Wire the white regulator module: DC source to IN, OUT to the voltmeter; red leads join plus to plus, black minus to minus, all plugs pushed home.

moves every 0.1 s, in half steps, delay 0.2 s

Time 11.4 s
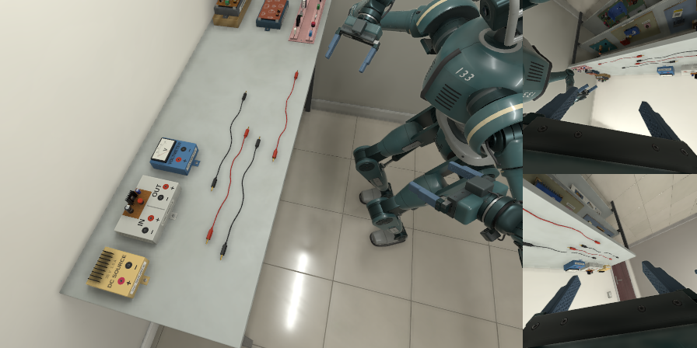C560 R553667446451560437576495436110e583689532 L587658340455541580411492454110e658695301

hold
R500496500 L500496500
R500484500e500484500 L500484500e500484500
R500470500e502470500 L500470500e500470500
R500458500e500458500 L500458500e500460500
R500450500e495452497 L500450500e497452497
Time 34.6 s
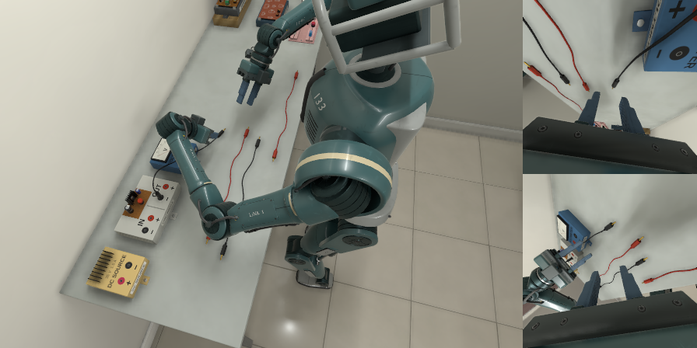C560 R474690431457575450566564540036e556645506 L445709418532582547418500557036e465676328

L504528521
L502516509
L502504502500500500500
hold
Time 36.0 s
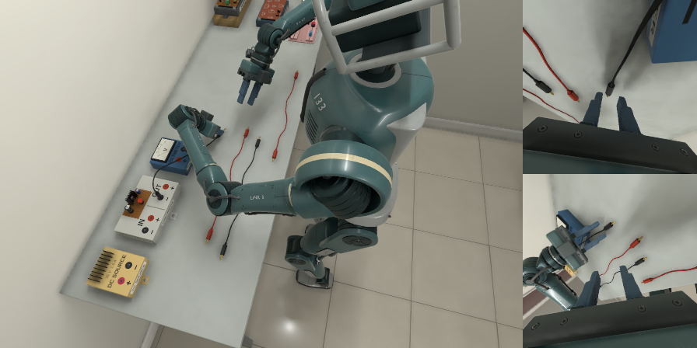C560 R474690431457575450566564540036e556645506 L449721427532584544419500559027e468677338

L500514500e509508506
L500508500
L500502500
hold
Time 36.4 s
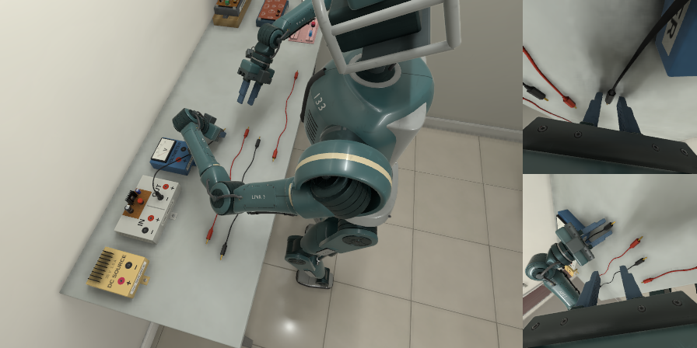C560 R474690431457575450566564540036e556645506 L449725428532584544419500559027e470679339

L500498500500500500473
L500500500
hold
hold
hold
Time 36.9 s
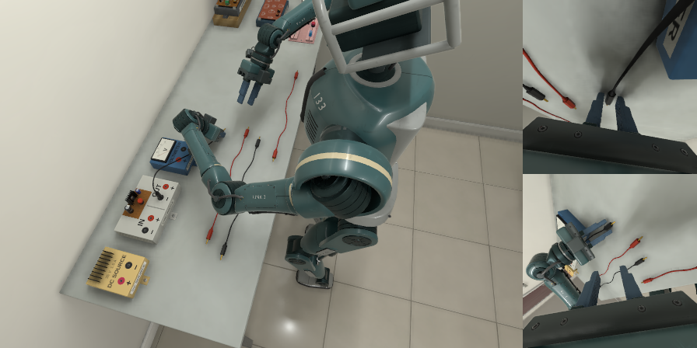C560 R474690431457575450566564540036e556645506 L449725428532584544419500559014e470679339

hold
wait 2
L500486500
L498468498500502502500
L496448491504504509500
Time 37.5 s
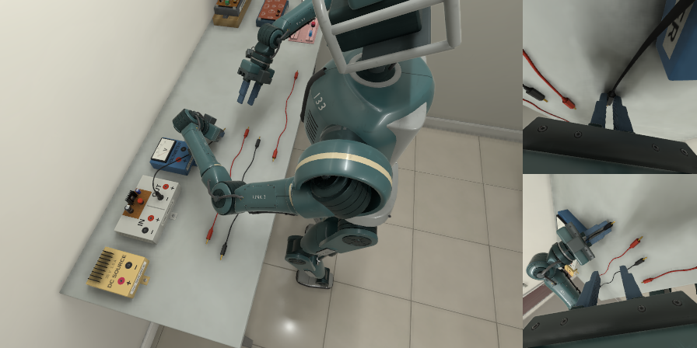C560 R474690431457575450566564540036e556645506 L449724428532584544419500559012e470679339

L493434486511506517500
L490436481518510530500
L487450477522514541500
L485462474521516547500
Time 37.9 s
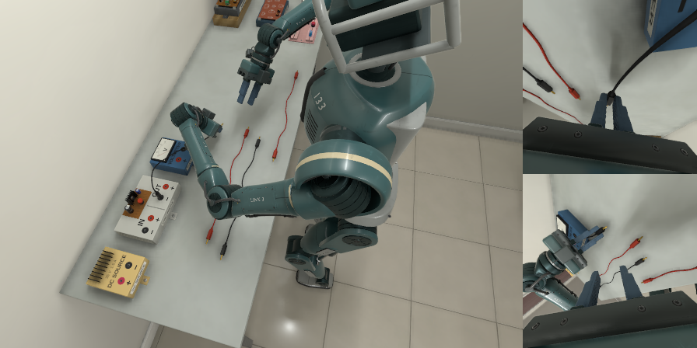C560 R474690431457575450566564540036e556645506 L448712426525584548422488561012e466677330

L483468476516516550500e499506445
L481474475510514551500e500504451
L477478475505514552500e499498455
R500500500 L475482472499512553500
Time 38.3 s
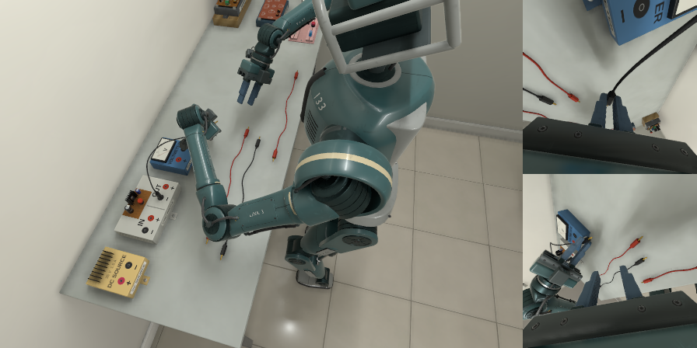C560 R474690431457575450566564540036e556645506 L444704420500581558440453565012e466678317

L473486474493510554500
L472490476489508553500
L470492477485508552500
L470496479479506551500
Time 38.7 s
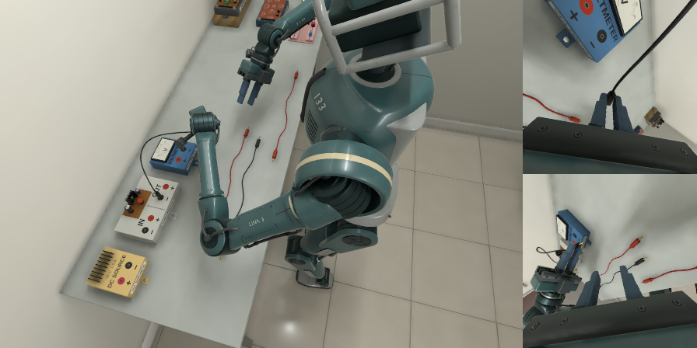C560 R474690431457575450566564540036e556645506 L438700414472577557470436571012e465676310

L468498479473504550500
L469500481468502546500
L470502486465502542500
L470504487461500539500e475458531
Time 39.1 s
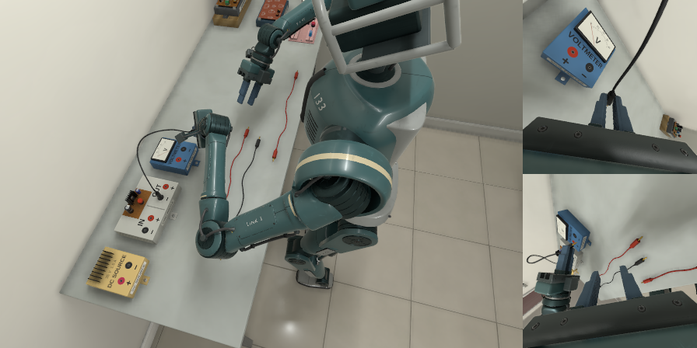C560 R474690431457575450566564540036e556645506 L432699409446570546497444583012e463673310

L472508488460498536500e461426541
L474508488458498532500e466426554
L475508491457496528500e480446557
L479508493461496520500e490458557
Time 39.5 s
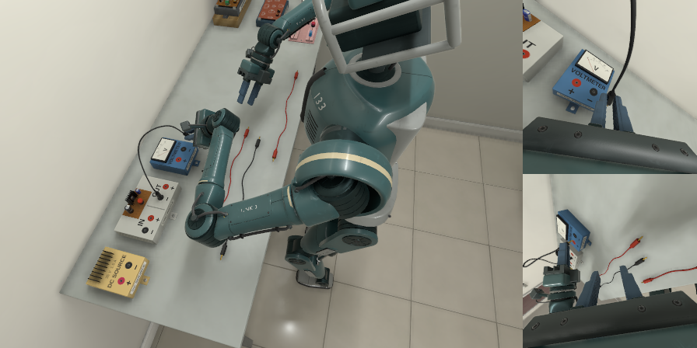C560 R474690431457575450566564540036e556645506 L425701406426562526510472596012e456660319

L483510494470496514500e494466548
L486516497482496506500e497478532
L490520498491498502500e500492518
L496512499e501496506
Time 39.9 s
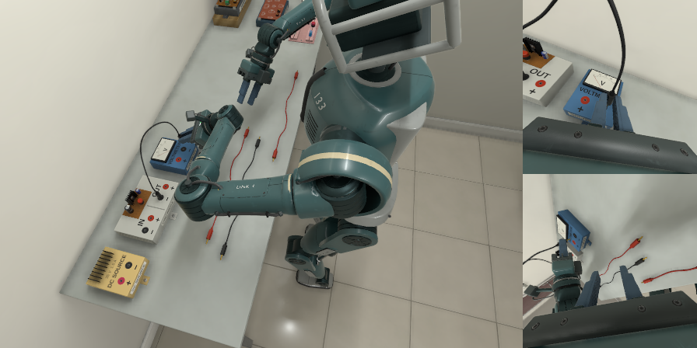C560 R474690431457575450566564540036e556645506 L421703405417555508509500600012e455653330

hold
L500500500
hold
hold
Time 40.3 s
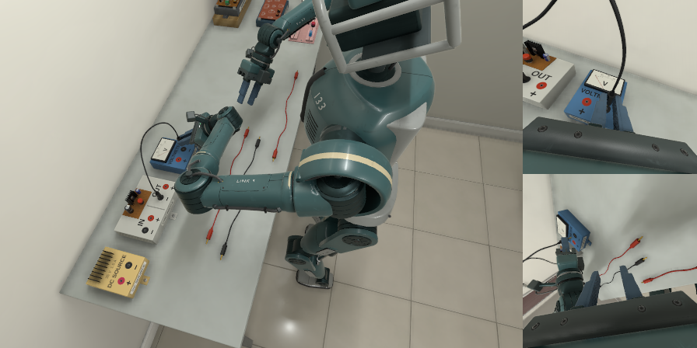C560 R474690431457575450566564540036e556645506 L420705405416555506509502600012e455652330

L500504500
L500506500e498490508
L500508500e496484507
L500506500e497486503
L500508500e499490506
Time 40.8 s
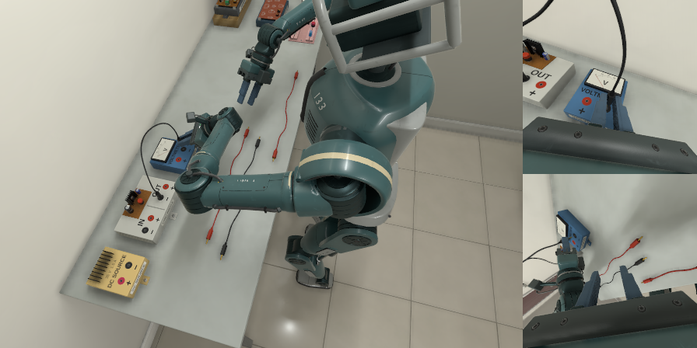C560 R474690431457575450566564540036e556645506 L420706405416555506509502600012e455651331

L500510500e500490510
L500512500e500494508
L500510500e499492504
L500512500e500494508
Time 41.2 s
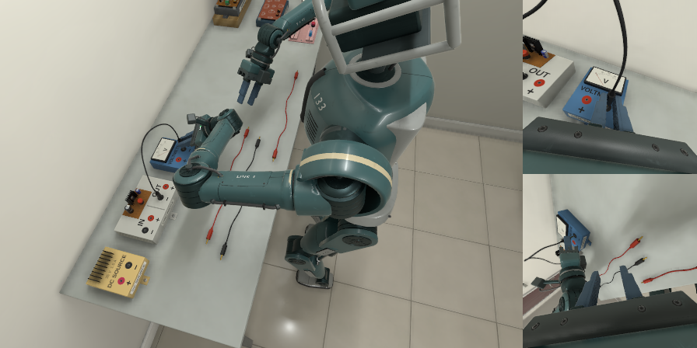C560 R474690431457575450566564540036e556645506 L420708405416555506509502600012e454649333

L500510500e500490510
L500510500e500490510
L500512500e501496506
L500516500e501498504
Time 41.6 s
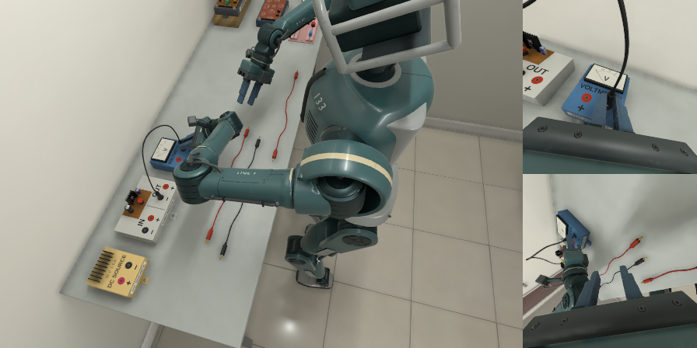C560 R474690431457575450566564540036e556645506 L420710405416554506509502600012e454647335

L500516500
L500516500
L500520500
L500522500
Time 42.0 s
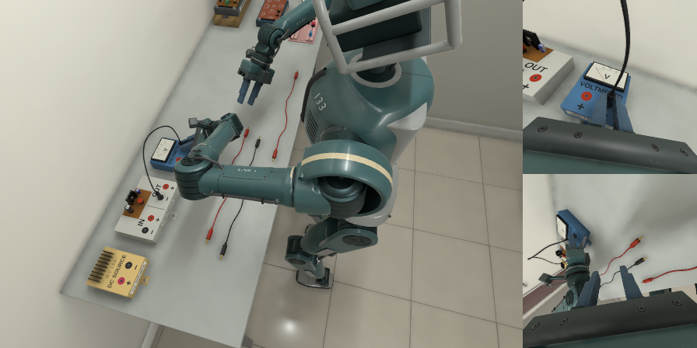C560 R474690431457575450566564540036e556645506 L420712405416554506509502600012e455647336

L500522500
L500524500
L500530500
L500534500
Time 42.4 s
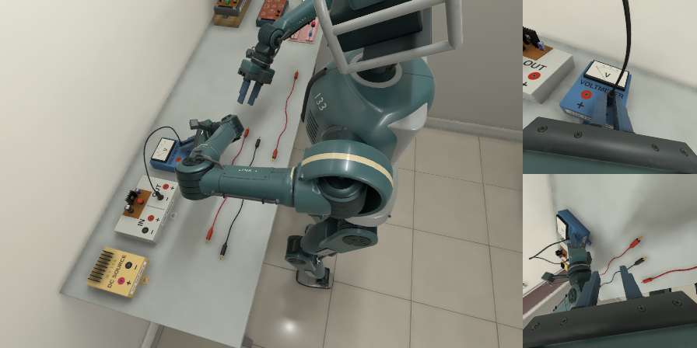C560 R474690431457575450566564540036e556645506 L420713405415553506508501600012e455648337

L496504501500500500500
hold
hold
hold
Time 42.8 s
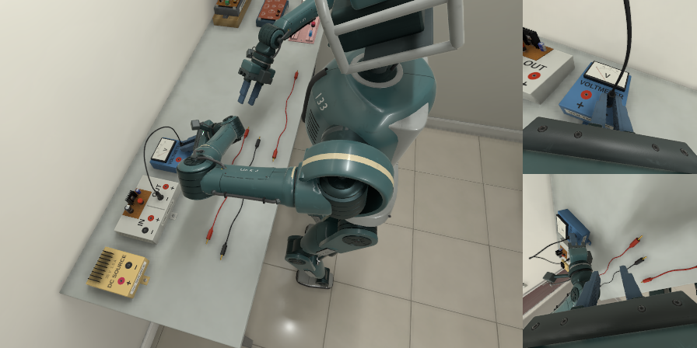C560 R474690431457575450566564540036e556645506 L420713405414551506508501600012e455648337

hold
hold
L498500502
L498496502
hold
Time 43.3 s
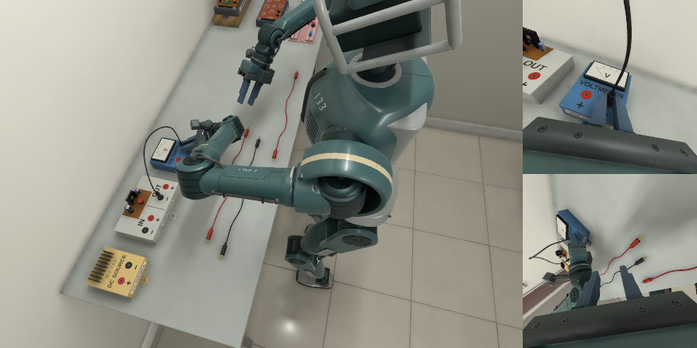C560 R474690431457575450566564540036e556645506 L420713405415552506508501600012e455648337

L498494502
L498494502500500500500
hold
hold
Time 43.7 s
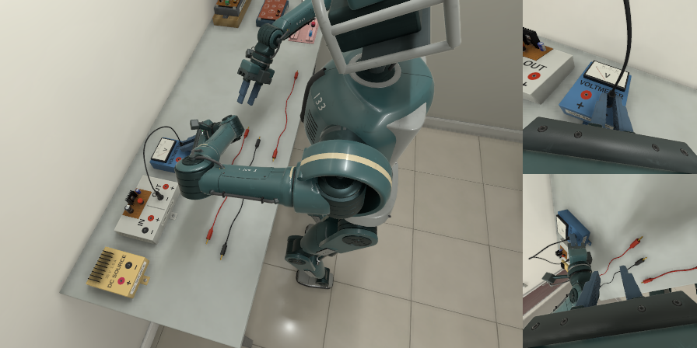C560 R474690431457575450566564540036e556645506 L420713405415553506508502600012e455647337

L500500500500500500500
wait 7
L500500500500500500514
hold
hold
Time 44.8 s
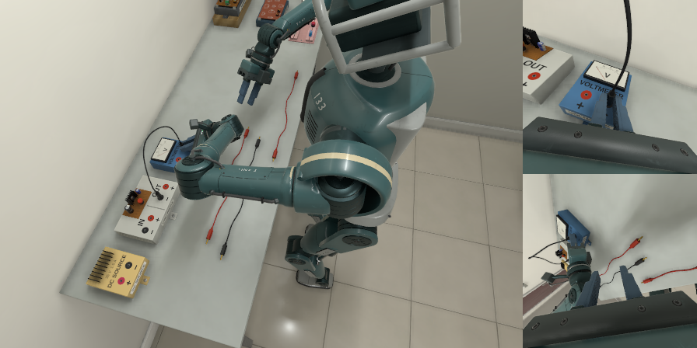C560 R474690431457575450566564540036e556645506 L420713405415553506508502600013e455647337

hold
hold
L506494499500500502500
L517486497502500502500
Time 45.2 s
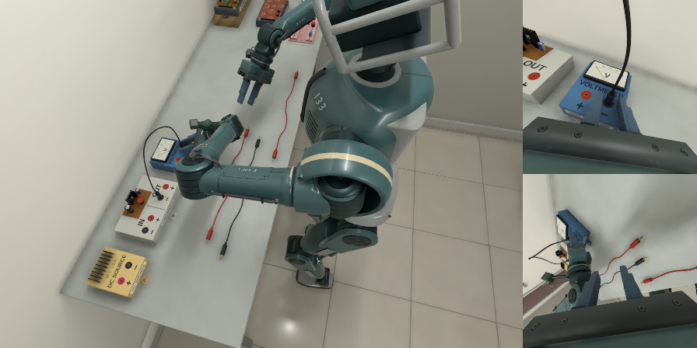C560 R474690431457575450566564540036e556645506 L420713405415553506508502600026e455647337

L534474493
L551464482502500498500e493464494
R493502496 L558460467513504495500e488450471
R482506488 L559458451532506486500e484462421
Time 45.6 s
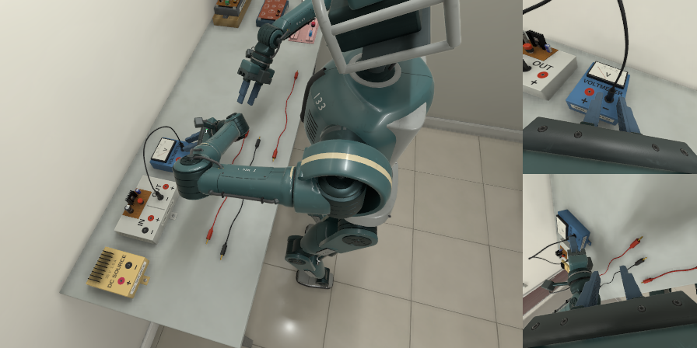C560 R474690431457575450566564540036e556645506 L427707403415552507508500600026e454643336

R470510469497502497500 L550460437541508478500
R462514447495506493500 L539464431544508475505
R468512420491512486500 L518476434545508471500
R483508396484518480500 L492490439544508466505
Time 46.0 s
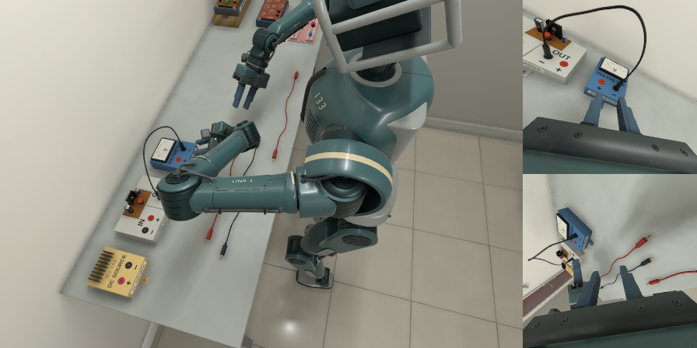C560 R468692424458575449568563537036e546651504 L438698390424559527512471595031e452636312

R490506381478520477500 L474494429540506464500
R489508379479522475500 L472492412537506463500
R480510381479522475500 L483488398531506462500e601490350
R473512386479520475500e418544423 L498486391526504463500e611482372
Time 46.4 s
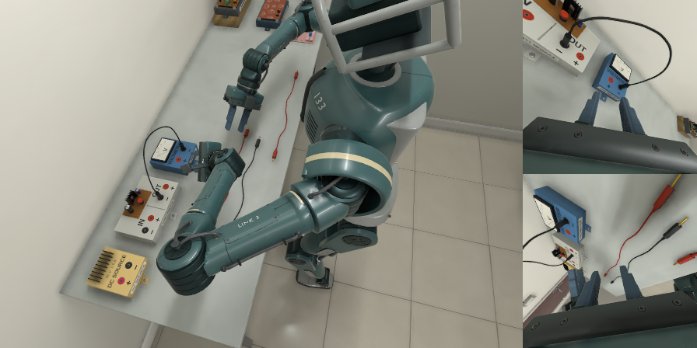C560 R465694400464574444582554518036e525663493 L434696374442565550504441581036e464634276

R474514399482516478500 L512482404521502468500
R479512418485514483500 L520482425516502475500
R482512433487512483500 L523486438513502478500
R481514435487510483500 L525490442511500478500
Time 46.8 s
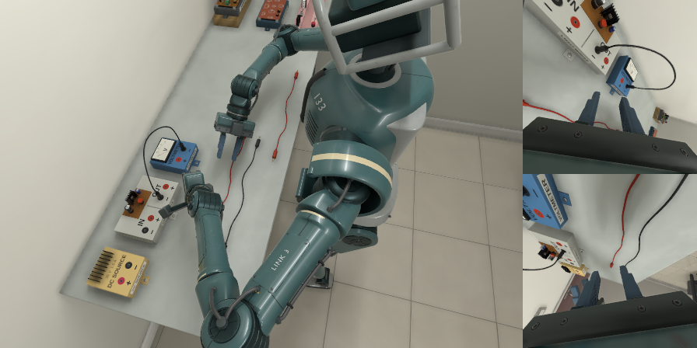C560 R459697377469572438592540500036e511671477 L436692353460567562490429570036e486630254

R480514432485510483500 L519494439510500473500
R480516430485512483500 L514496433508502471500
R480518428485512483500 L513496431508504471500
R477528415483514476500 L507500428507504477500
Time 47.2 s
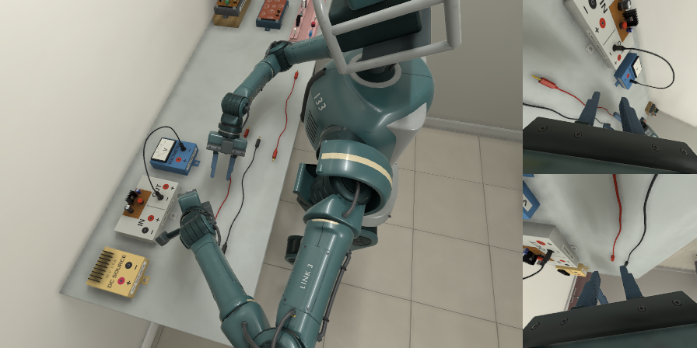C560 R455700362473569433596526489036e505677464 L440691339473568568476427564036e502633246

R472538402478518469500e493518454 L499504426506502483500e535506491
R474544409481514474500e490524414 L494504440502500488500
R477544426491508484500e501528416 L497506458501500494500
R486540448496504491500 L498502479500500498500
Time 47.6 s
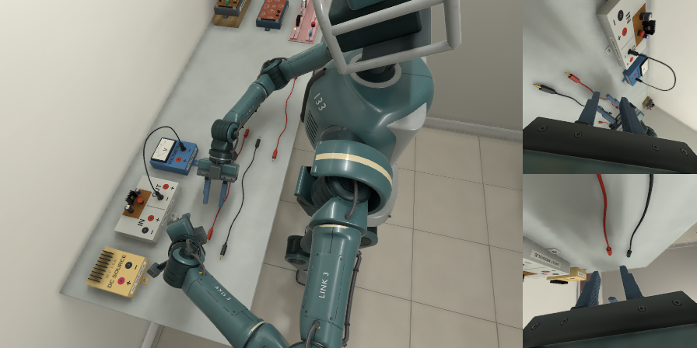C560 R449708342479564426597504476036e501682446 L441691324483568571467428561036e510636244

R494532472
R496518491
R498506498
R500500500
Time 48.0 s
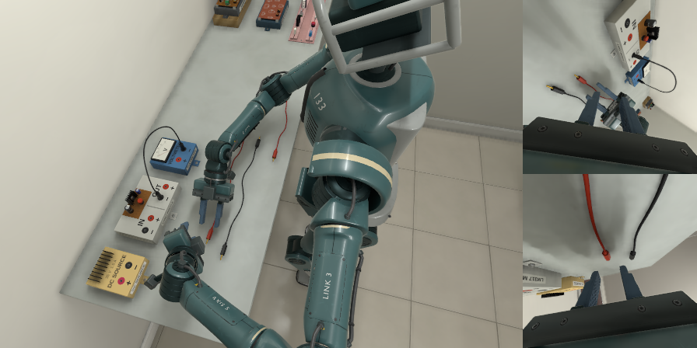C560 R447715335480563425597500474036e501684437 L441691321484568572467428561036e511636243

hold
R500500500500500500496
R499506494
R497514487500500500494
R495524483500502500500
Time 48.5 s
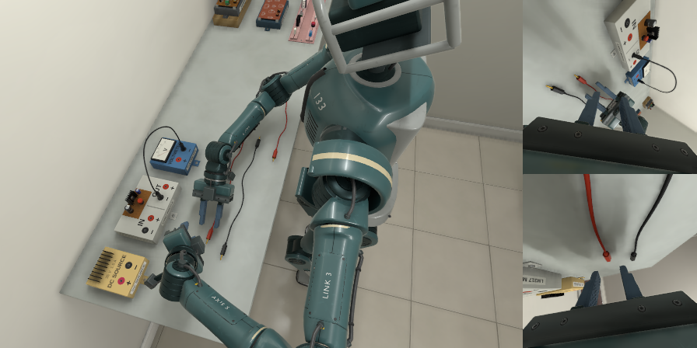C560 R447715334480563425597500474032e501684437 L441691321484568571467428561036e511636243

R494534482
R497532487500502502500
R499524496
R500512500
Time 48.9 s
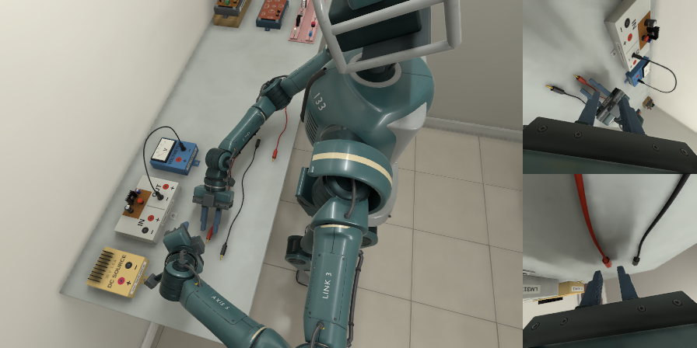C560 R446721331479563425596500473027e502686432 L441691321484568571467428561036e511636243

R500504500
hold
R500500500500500500473
hold
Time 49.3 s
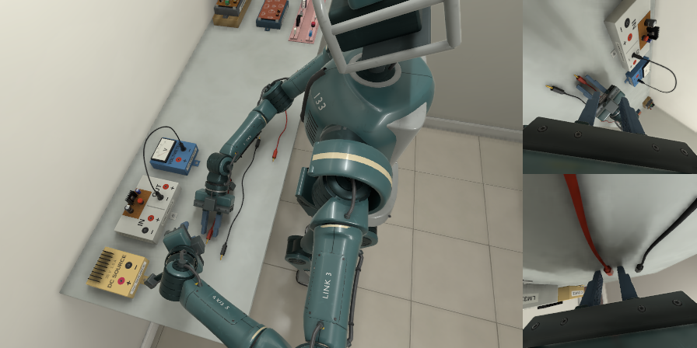C560 R446724330478563425596501473027e503686432 L441691321484568571467428561036e511636243

hold
hold
hold
hold
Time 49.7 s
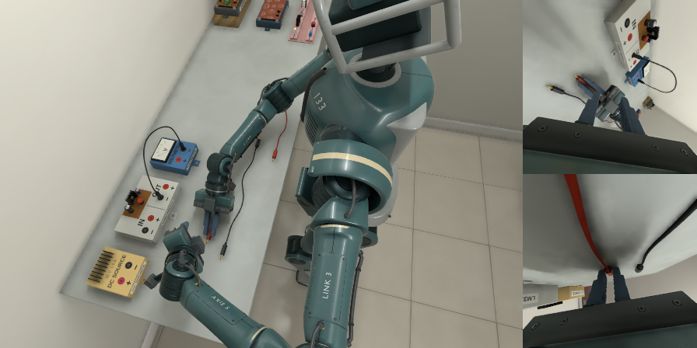C560 R446724330478563425596501473012e503686432 L441691321484568571467428561036e511636243

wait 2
R500486500
R497470503
R491450512505496507500
R487436524510492519500
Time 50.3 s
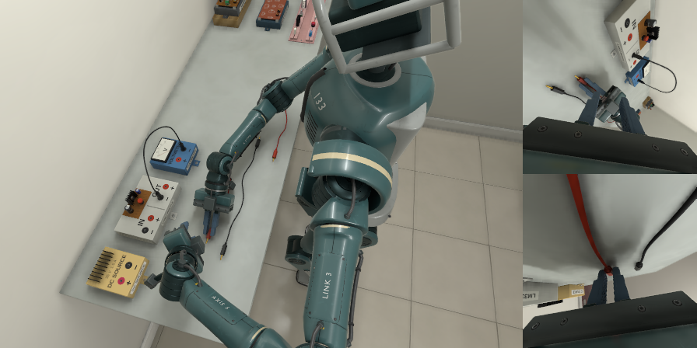C560 R446720331478563425596501473012e502685433 L441691321484568571467428561036e511636243

R483440531520488531500
R481454533527484538500
R478466534530480541500
R476472538531478539500
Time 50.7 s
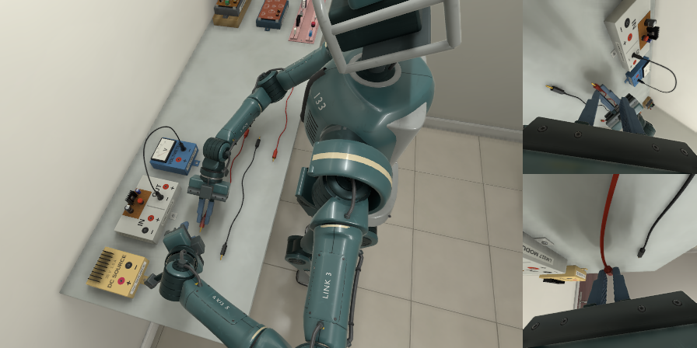C560 R442708337471567432595525483012e496678439 L441691321484568571467428561036e511636244

R473478539533476538500
R471480541535476538500
R469484540535474536500
R469488540536474532500
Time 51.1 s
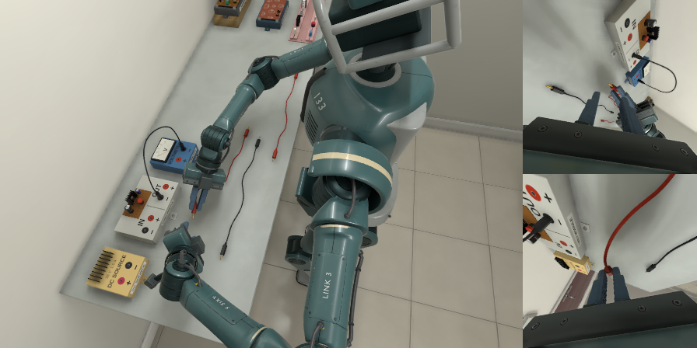C560 R437702345460573444584553510012e491668444 L441691321484568571467428561036e511636243

R467490540537474530500
R467492538539472529500
R468496536539472527500
R468498534540472525500
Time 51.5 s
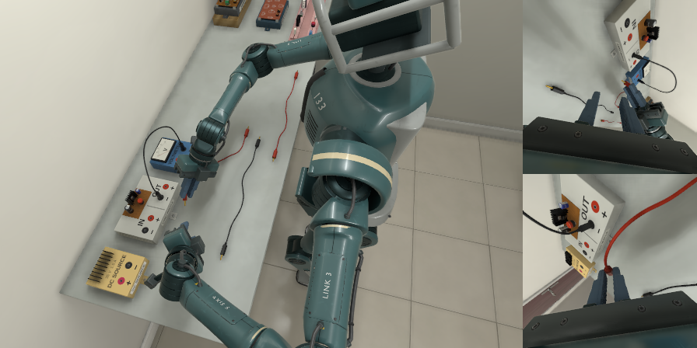C560 R429700354452577457564564543012e487658446 L441691321484568571467428561036e511636243

R467500532540470523500
R467502530542470523500
R468504526543470521500
R470504524541470517500
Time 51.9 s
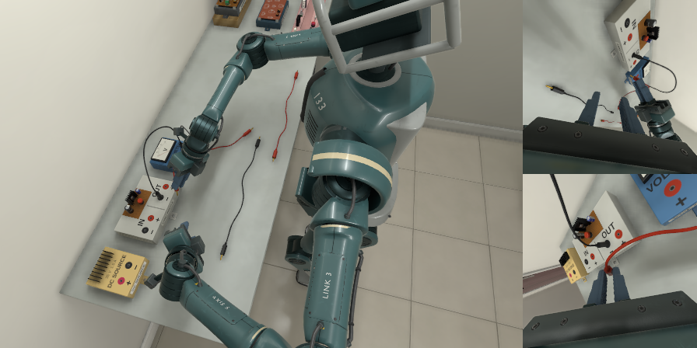C560 R422700361446579470539555574012e485649445 L441691321484568571467428561036e511636243

R471504520542468515500
R472506519544468515500
R476508515544470513500
R479508514543472511500
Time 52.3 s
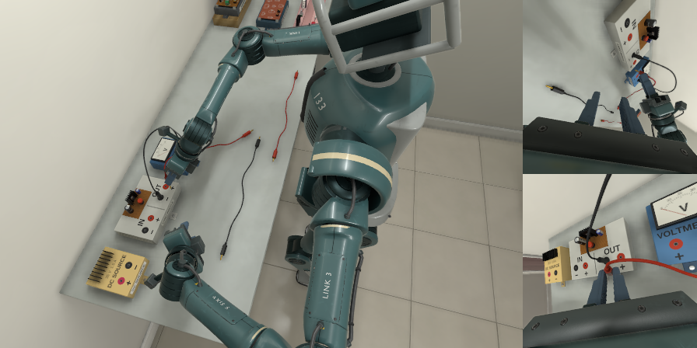C560 R416701366442579482513530594012e483643441 L441691321484568571467428561036e511636243

R480508508535476507500
R482510506527480506500
R487514505518488504500
R489518502508496502500
